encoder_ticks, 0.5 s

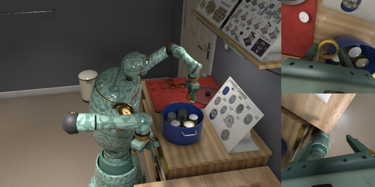R joints 65 136 -37 141 -87 101 -167, 229 -419 195, 0 0 -100, -48 -88 0, 110. L joints 133 33 -108 103 146 -103 112, 491 143 175, -1 0 -100, 27 -96 -1, 63. Torso joints 232. Base. Camera 319 -1267 1100, -9 83 -54, 99 10 -1
2791,3600,1622,3651,1063,3197,143,110,3556,2427,822,3215,3712,881,3318,63,232,0,0,2048

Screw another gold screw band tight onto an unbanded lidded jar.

2791,3600,1623,3651,1063,3197,143,110,3569,2175,767,3057,3744,1006,3635,53,231,0,0,2048
